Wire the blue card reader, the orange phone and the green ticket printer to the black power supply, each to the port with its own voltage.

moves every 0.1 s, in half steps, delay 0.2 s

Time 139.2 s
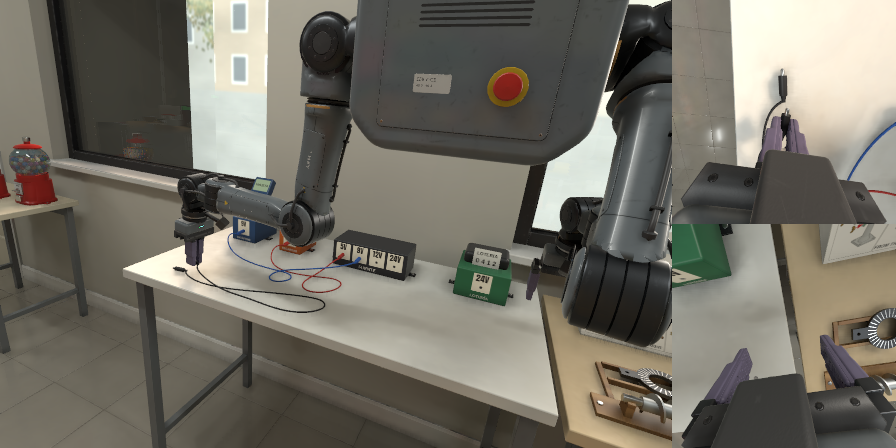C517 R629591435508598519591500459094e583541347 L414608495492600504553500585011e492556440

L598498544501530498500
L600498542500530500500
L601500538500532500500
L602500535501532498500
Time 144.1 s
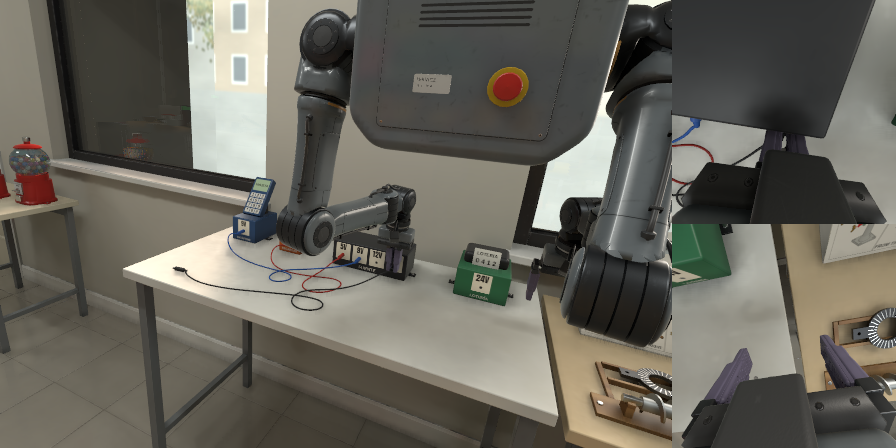C517 R629591435508598519591500459094e583541347 L550608502503600508591500458011e489555430

hold
L499498498500500500517
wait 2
L499498498
hold
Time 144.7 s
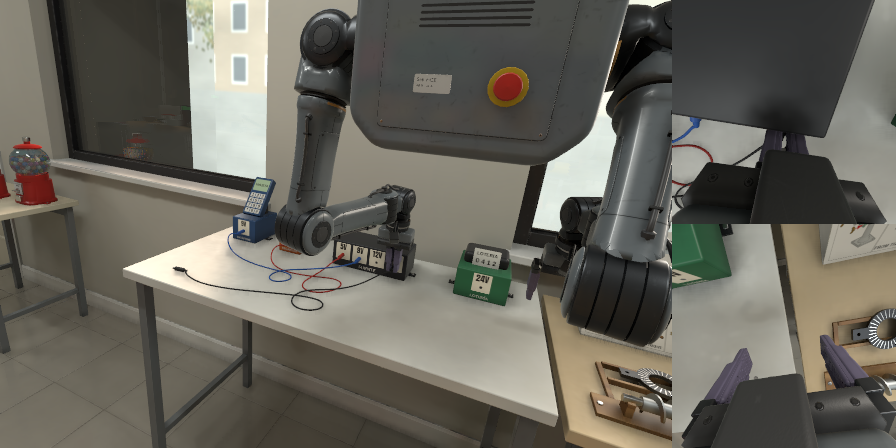C517 R629591435508598519591500459094e583541347 L550608502504600508591500459011e488555429

hold
hold
hold
L496486493
L487472488500498500500e495498482
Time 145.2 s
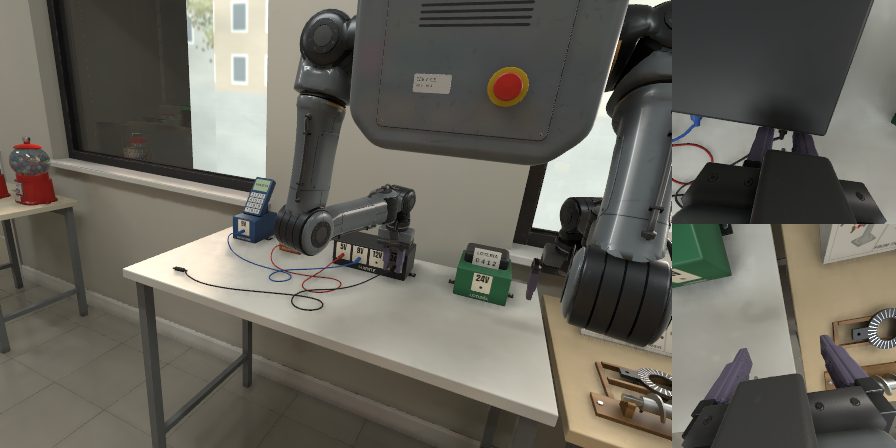C517 R629591435508598519591500459094e583541347 L550608502504600508591500459028e488555429

L460476494500488500500
L430488504500478500500
L410498515500472500500
L400502520500468500500
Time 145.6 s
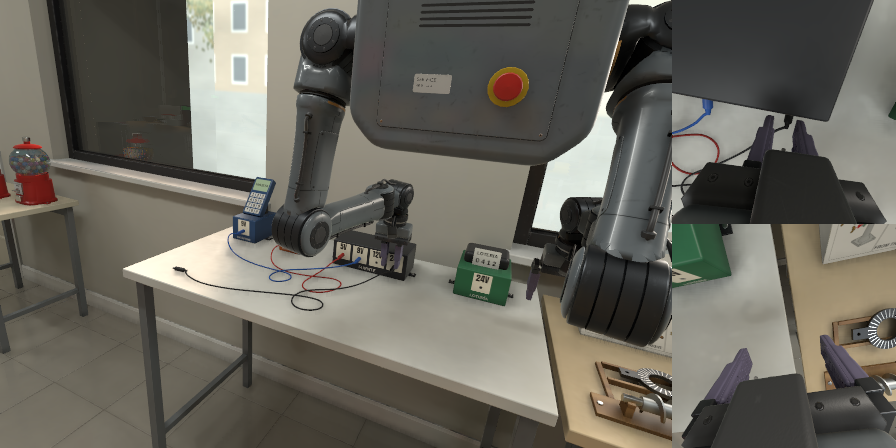C517 R629591435508598519591500459094e583541347 L544603500503600509593500464028e486554423

L400504520500468500500
L398504522500468500500
L398506522499466502500
L398506522499466502500
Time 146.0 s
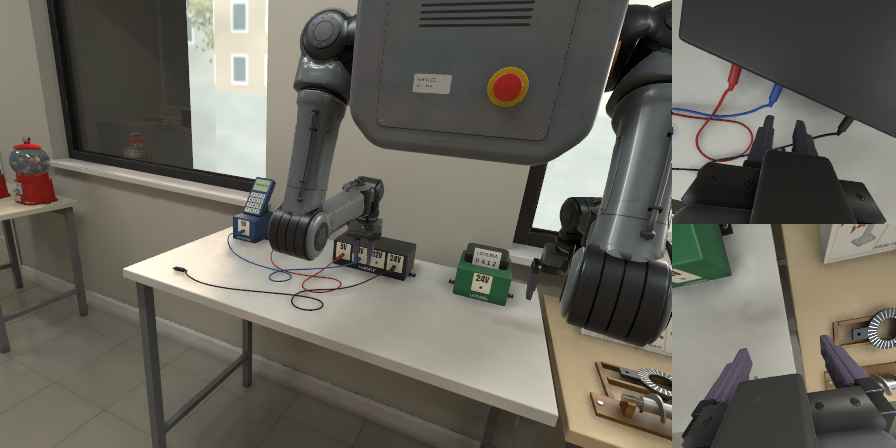C517 R629591435508598519591500459094e583541347 L522603504502600509599499487028e489553414

L398504522502466501500
L398504520502466501500
L397504515499466502500
L396504513499466502500
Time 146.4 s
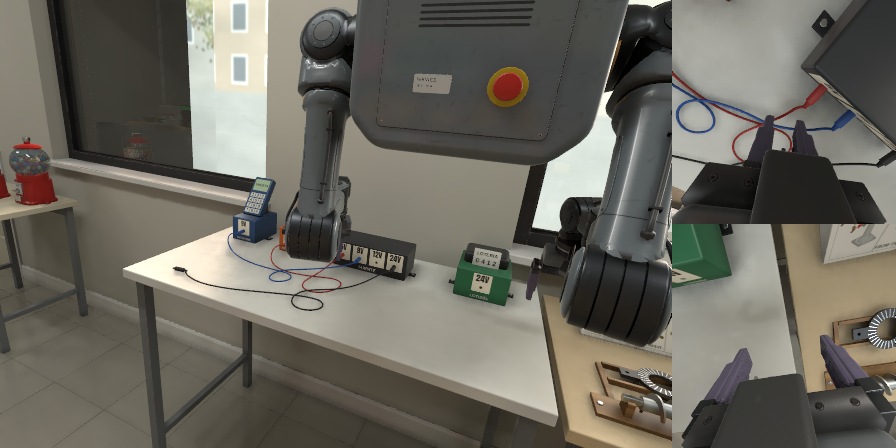C517 R629591435508598519591500459094e583541347 L499605509499600509599499514028e497553414

L395504510500466500500
L396504505500466500500
L396504500501466502500
L395504496501466502500
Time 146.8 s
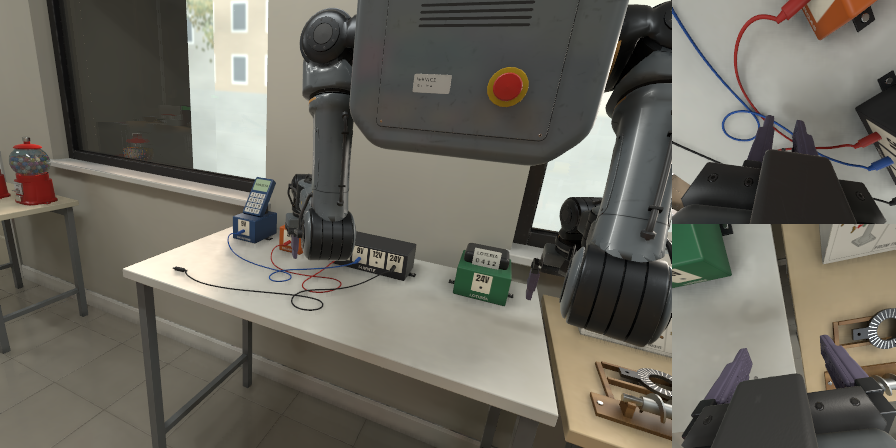C517 R629591435508598519591500459094e583541347 L476606511498600508592499539028e502554420

L396504492499466502500
L397504488500466500500
L396504484500466500500
L397504480499466502500
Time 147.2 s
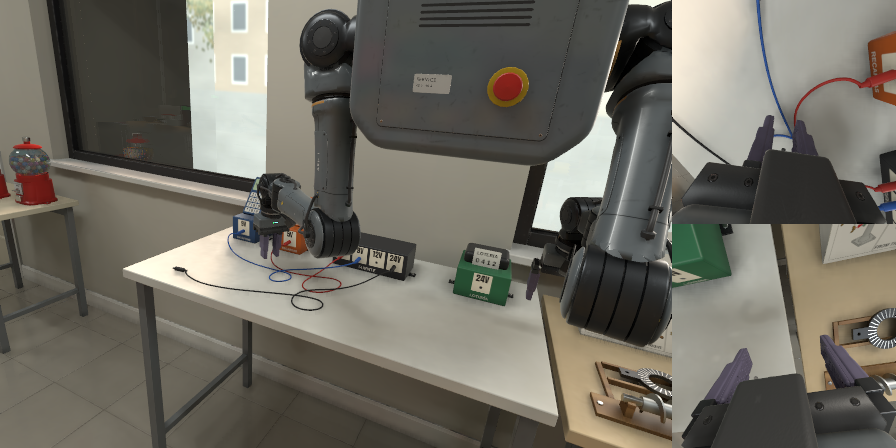C517 R629591435508598519591500459094e583541347 L453607509495600507579500562028e501556429

L399504476499466502500
L399504474500466500500
L399504474500466500500
L399502474499466502500
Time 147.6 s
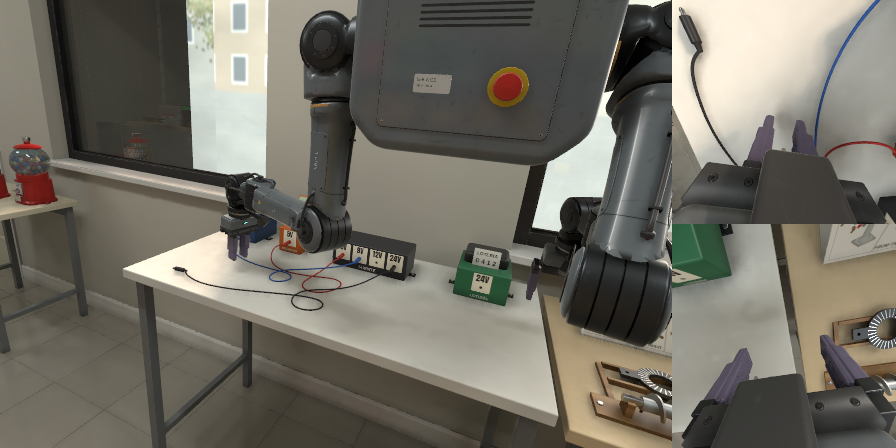C517 R629591435508598519591500459094e583541347 L430608504493600506560499580028e495556437

L405502474499468502500
L413504476499472502500
L434504483500478500500
L455502489500484500500
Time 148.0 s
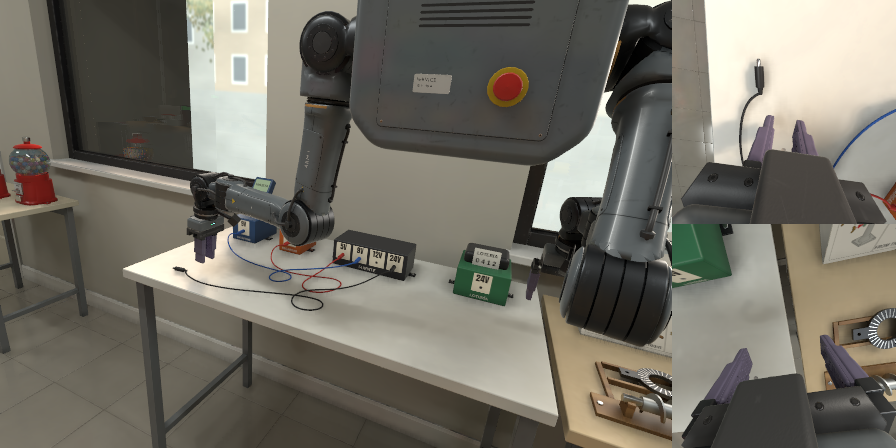C517 R629591435508598519591500459094e583541347 L408609498492600504538500592028e485555444

L473500492499490502500
L485500495499494502500
L492500498500498500500
hold
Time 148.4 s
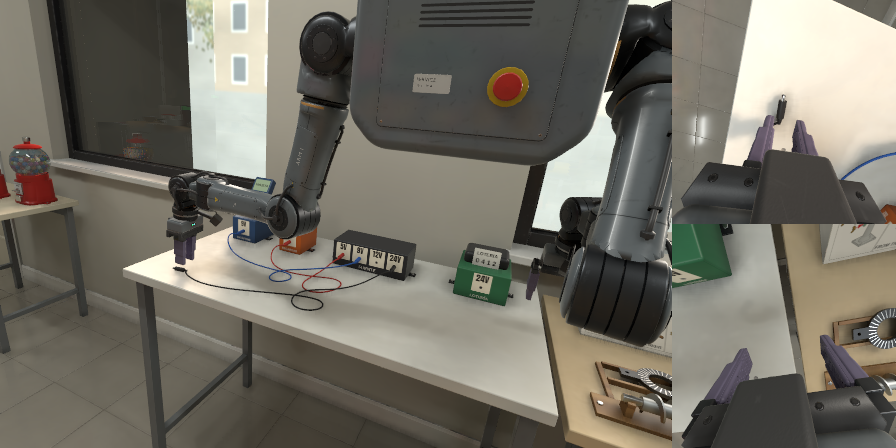C517 R629591435508598519591500459094e583541347 L399609496491600503528500596028e480554447

hold
hold
L496516499
L492532500
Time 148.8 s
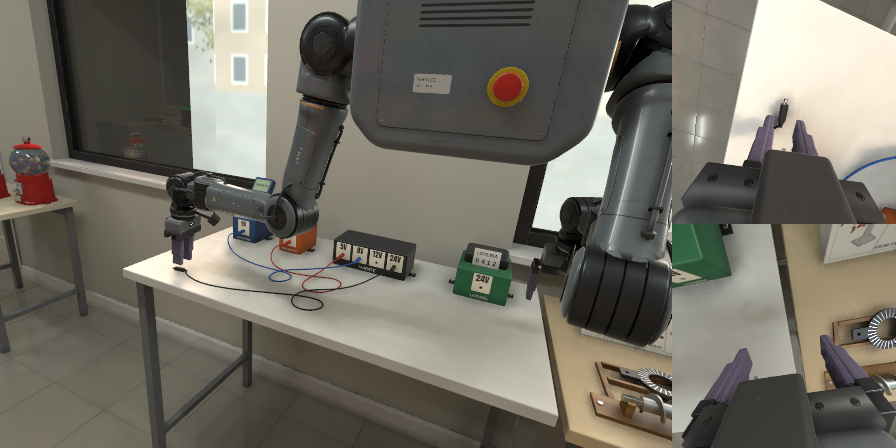C517 R629591435508598519591500459094e583541347 L399609496492600503527500596028e480554447

L496532501
L500526500
L500516500
hold
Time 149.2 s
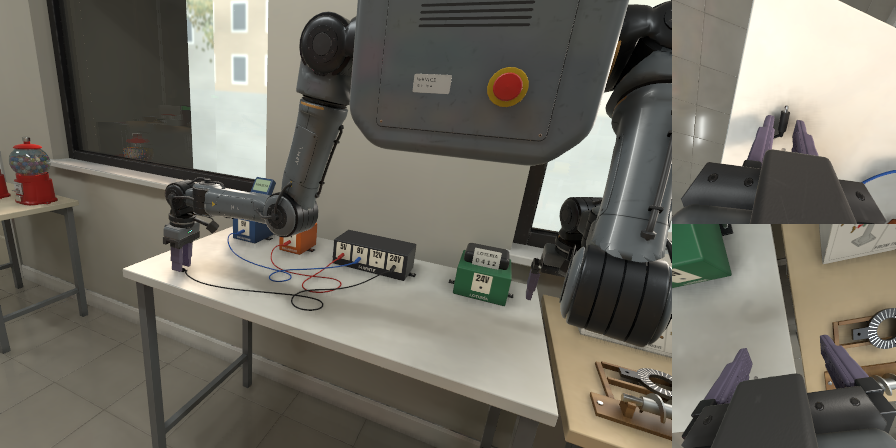C517 R629591435508598519591500459094e583541347 L398615495492600503527500596028e480553449

hold
L500500500500500500472
hold
hold
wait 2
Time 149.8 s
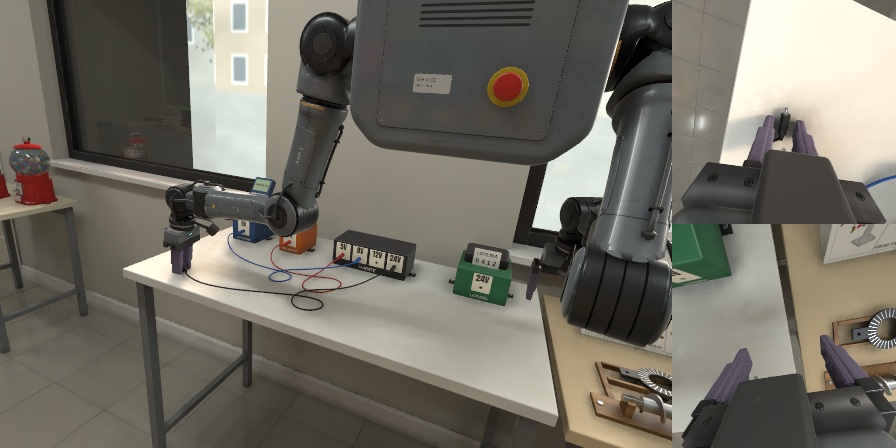C517 R629591435508598519591500459094e583541347 L398616495492600503527500596028e480553449

hold
hold
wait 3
L504480499500504500500
L514462502500508500500
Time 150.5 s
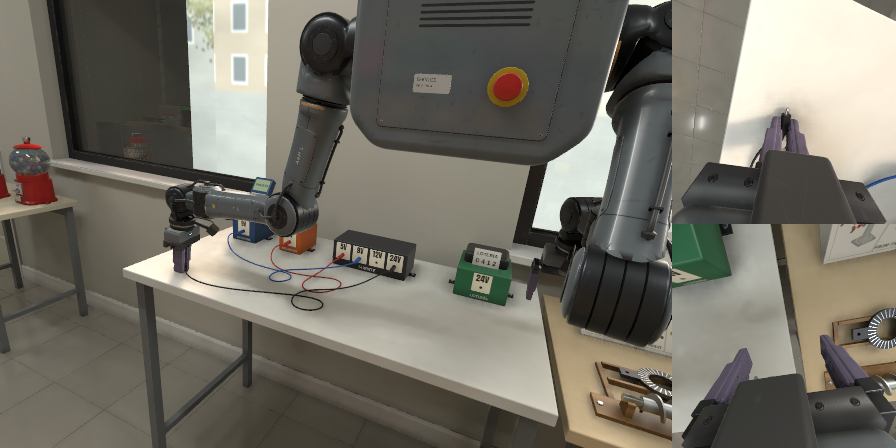C517 R629591435508598519591500459094e583541347 L398616495492600503527500596011e480553449

L541464508500514500500
L571474515500520500500
L592488519498522499500
L601496524498524499500
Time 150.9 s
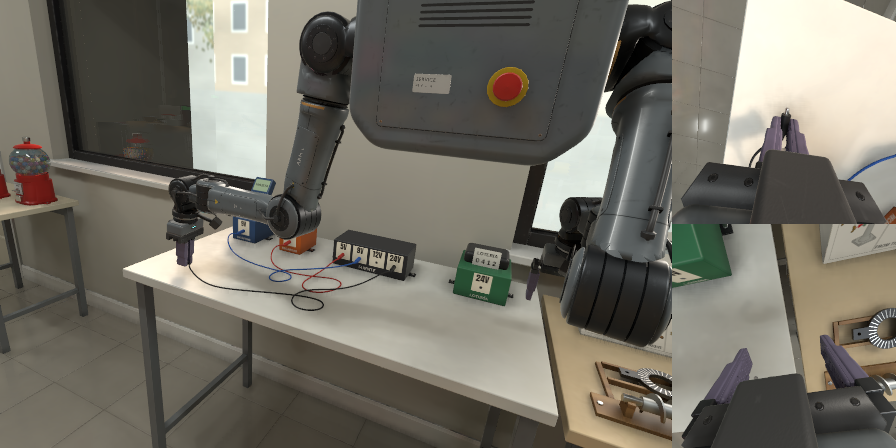C517 R629591435508598519591500459094e583541347 L404609497491600504535500594011e485555444

L603498524501524498500
L603500524501522498500
L603500524500524500500
L601500524500524500500
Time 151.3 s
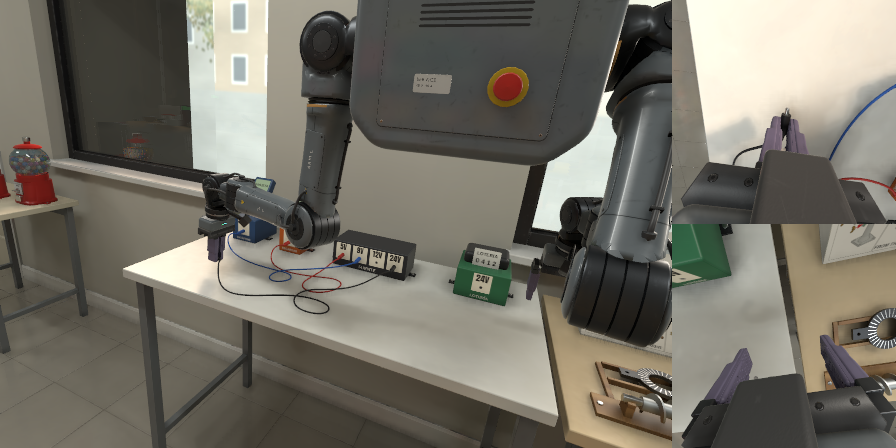C517 R629591435508598519591500459094e583541347 L426608502492600504551500586011e495556435

L601500524501524498500
L603500524501524498500
L604498521500524500500
L605498512500524500500
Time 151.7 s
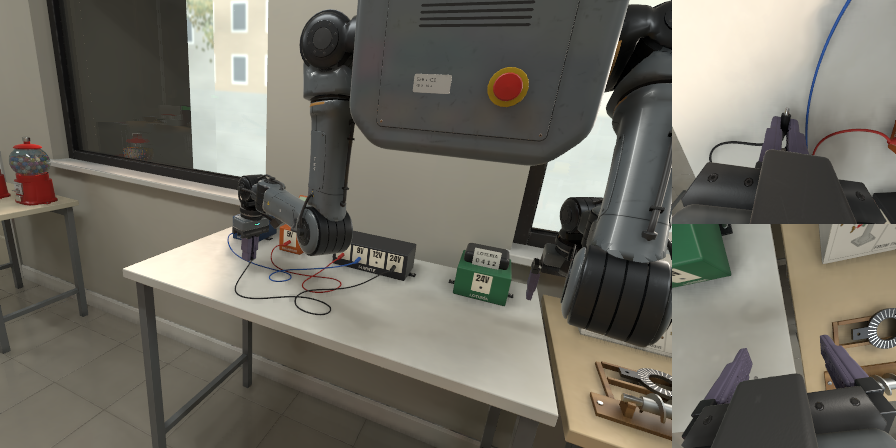C517 R629591435508598519591500459094e583541347 L449608508493600506566500575011e499555426

L603500505501524498500
L606500502501524498500
L606498496501524498500
L604500487500524500500
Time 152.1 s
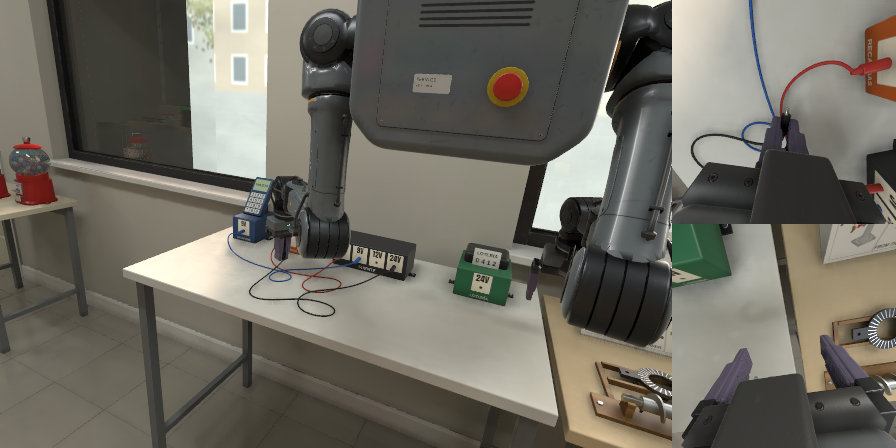C517 R629591435508598519591500459094e583541347 L473608510494600507579500561011e497554418

L603500483500524500500
L600498478501524498500
L600498471501524498500
L600500465500524500500
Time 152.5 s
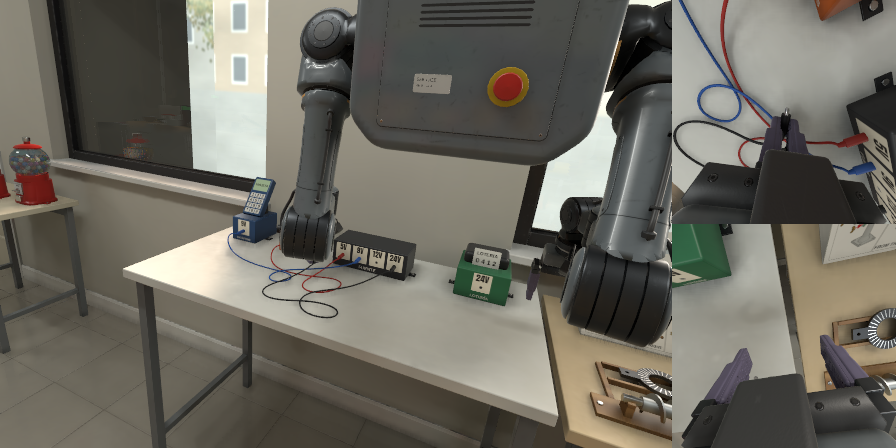C517 R629591435508598519591500459094e583541347 L496608507495600508589501545011e488552413

L597500460500524500500
L596498458499524498500
L596498458499524498500
L596498458500524500500
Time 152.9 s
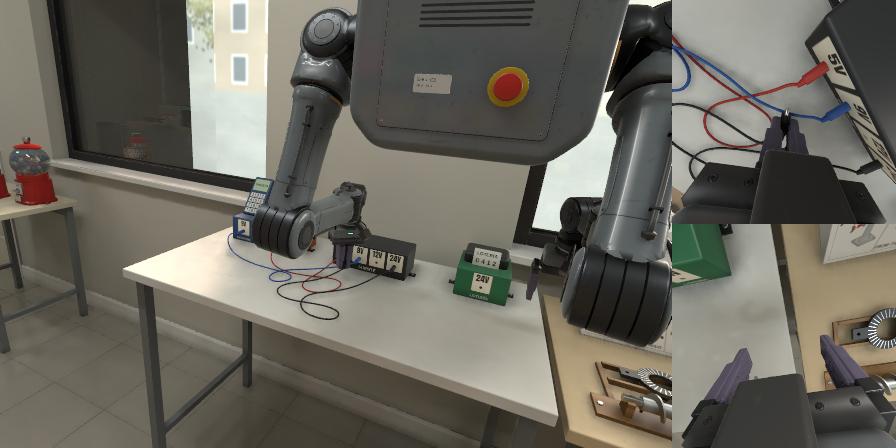C517 R629591435508598519591500459094e583541347 L518607499497600509596501528011e477551415

L596500458500524500500
L594500459498524499500
L596498458498522499500
L598498458501522498500
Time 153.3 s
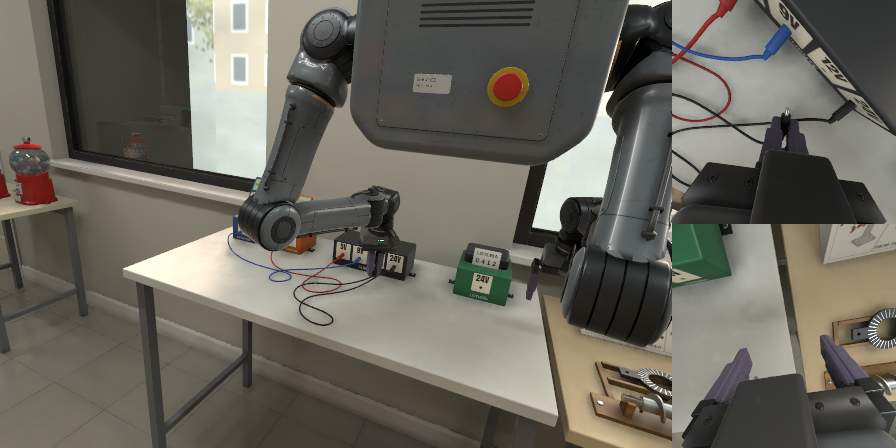C517 R629591435508598519591500459094e583541347 L540607489499600509600501510011e473552427

L596500458501524498500
L596498458500524500500
L599498456498524499500
L598498458498524499500
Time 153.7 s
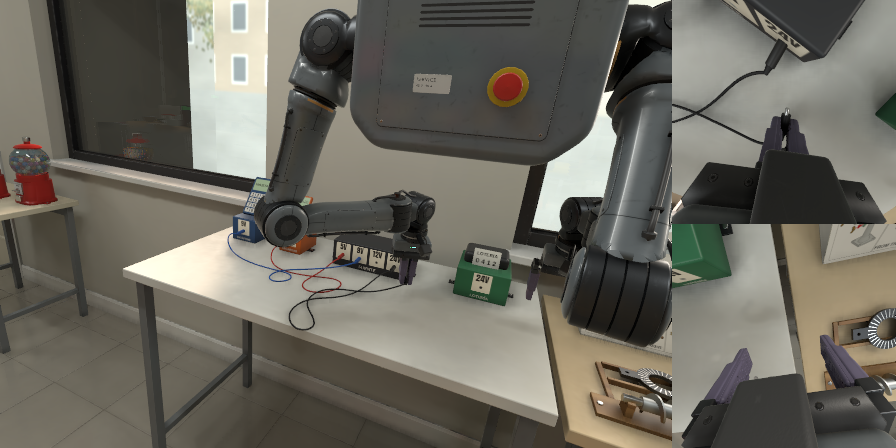C517 R629591435508598519591500459094e583541347 L561607479500600509600500492011e480554439

L597498456500524500500
L595500459501522498500
L588500476499520498500
L579500492498520499500
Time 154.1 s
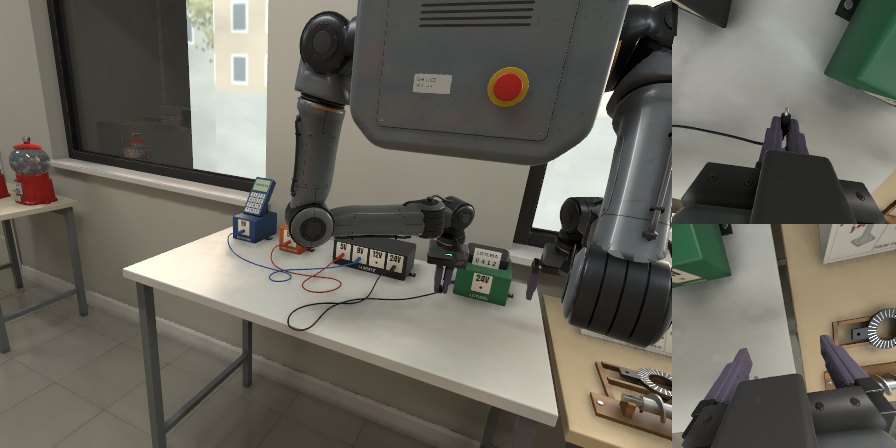C517 R629591435509598519591500459094e583541347 L583607470502600509596501474011e496556445

L558502509500516500500
L538502520500510500500
L522504519500506500500
L517502513501504498500
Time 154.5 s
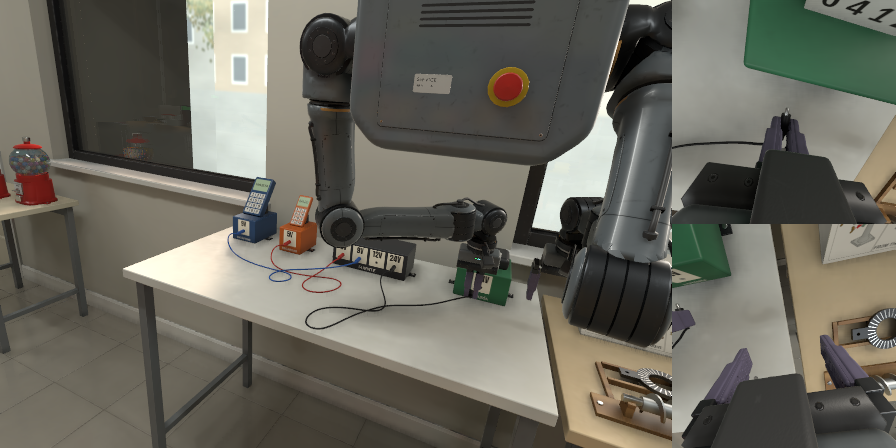C517 R629591435509598519591500459094e583541347 L599607469503600508592500461011e509555446

L510500507
L507500506500502500500
hold
hold
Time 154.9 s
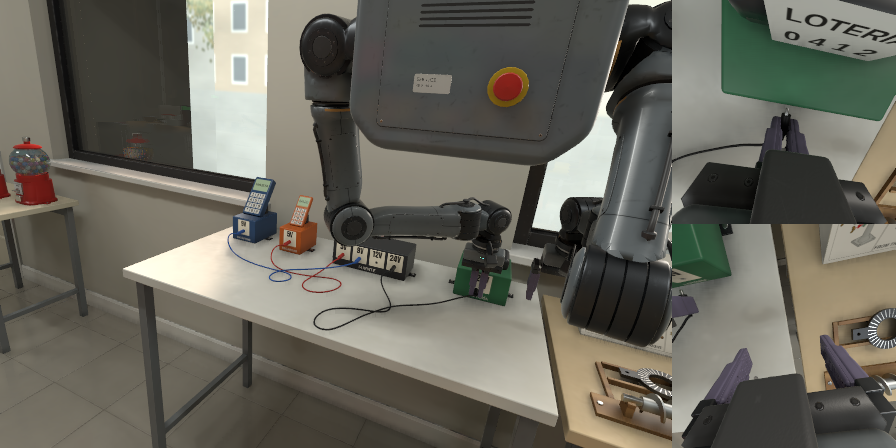C517 R629591435508598519591500459094e583541347 L602608472504600508591500459011e512554446

hold
L508500500
L518500503
L517500507
